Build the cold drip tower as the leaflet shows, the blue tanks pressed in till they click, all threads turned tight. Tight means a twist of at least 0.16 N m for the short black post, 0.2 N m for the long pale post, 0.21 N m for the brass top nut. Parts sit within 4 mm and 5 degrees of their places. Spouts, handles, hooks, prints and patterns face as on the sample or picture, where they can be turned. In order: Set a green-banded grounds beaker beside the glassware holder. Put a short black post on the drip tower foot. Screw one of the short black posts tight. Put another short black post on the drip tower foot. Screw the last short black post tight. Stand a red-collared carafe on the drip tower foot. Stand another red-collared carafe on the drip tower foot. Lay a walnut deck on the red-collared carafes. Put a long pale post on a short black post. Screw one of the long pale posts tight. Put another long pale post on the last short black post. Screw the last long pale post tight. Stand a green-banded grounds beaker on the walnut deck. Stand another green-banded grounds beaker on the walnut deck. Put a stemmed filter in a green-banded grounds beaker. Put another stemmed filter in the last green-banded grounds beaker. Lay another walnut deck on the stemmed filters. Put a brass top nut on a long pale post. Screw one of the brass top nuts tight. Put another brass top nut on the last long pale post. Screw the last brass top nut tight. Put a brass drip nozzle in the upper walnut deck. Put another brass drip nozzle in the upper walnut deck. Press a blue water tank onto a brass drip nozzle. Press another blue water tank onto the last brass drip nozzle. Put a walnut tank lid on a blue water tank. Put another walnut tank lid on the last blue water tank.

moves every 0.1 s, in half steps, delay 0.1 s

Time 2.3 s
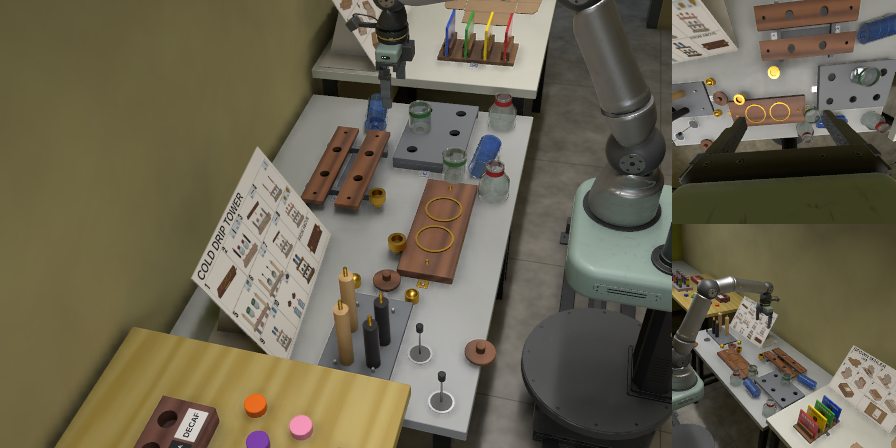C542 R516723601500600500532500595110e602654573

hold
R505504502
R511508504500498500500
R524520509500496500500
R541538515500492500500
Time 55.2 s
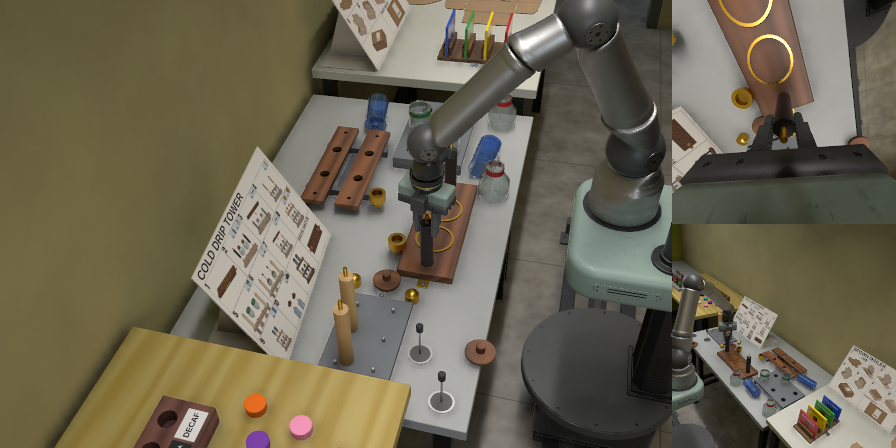C542 R528773540500600500572500430028e598657542

R501502502500606500500
R501502502500600500500
R501502502500562500500
hold
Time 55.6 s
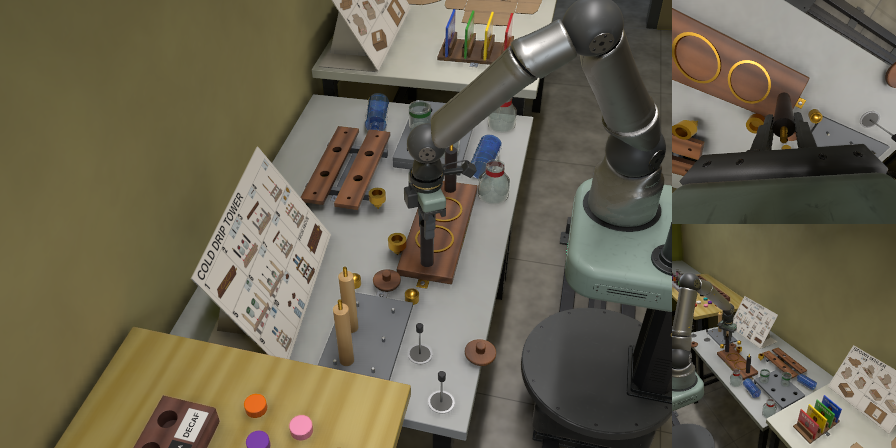C542 R528773541500600500512500401028e598657537

R500502500500502500500
hold
R500502500500500500511
hold
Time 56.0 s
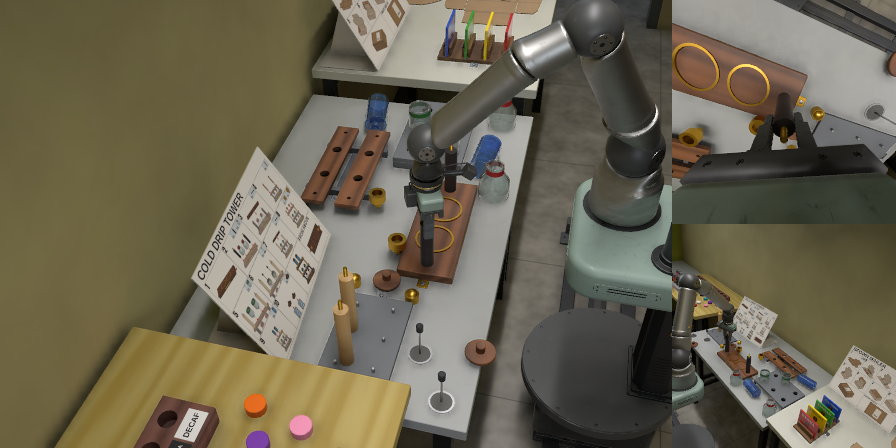C542 R528773541500600500511500401039e598657537

hold
hold
R500500500500492500500
R500500500500454500500
R500500500500412500500
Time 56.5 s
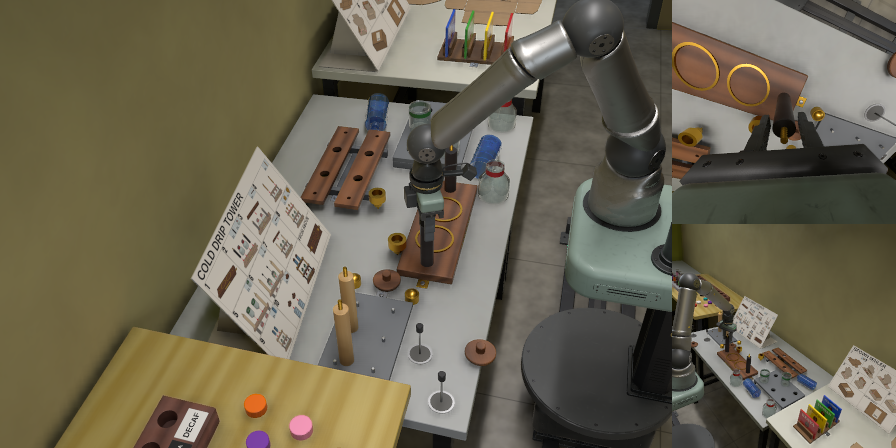C542 R528774541500600500518500402039e598657538

R500498500500394500500
R500498500500392500500
R500500500500392500500
R500500500500392500500
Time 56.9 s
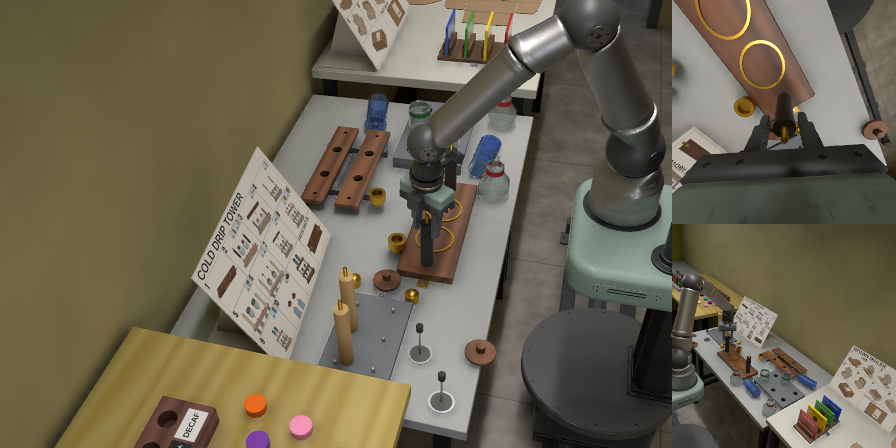C542 R528773541500600500583500444039e597656543

R500500500500394500500
R500500500500392500500
R500500500500392500500
R500500500500392500500
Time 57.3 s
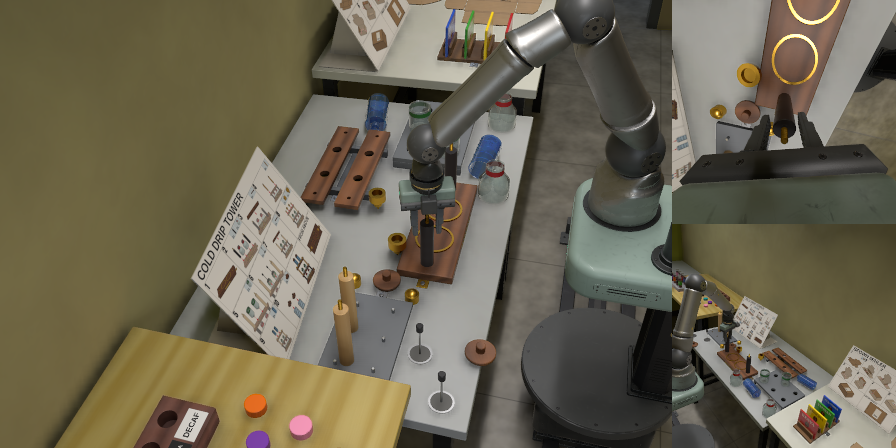C542 R528773541500600500597500523039e597656548

R500500500500392500500
R500500500500392500500
R500500500500392500500
R500500500500392500500
